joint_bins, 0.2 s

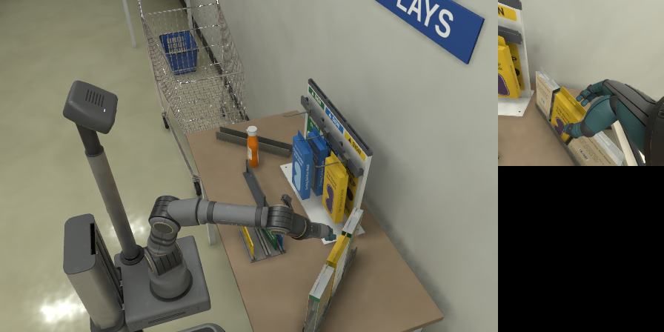R joints 73 10 46 80 19 57 -1, 509 -169 349, 18 39 -90, 91 -42 -1, 46, tips 12 10 104, 20 69 106, 6 68 105. Torso joints 577. Base. Camera 121 -859 1344, 19 71 -68, 96 -29 -3

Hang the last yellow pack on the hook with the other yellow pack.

103 136 117 128 94 107 175 147 128 128 128 128 128 128 128 128 128 128 128 128 128
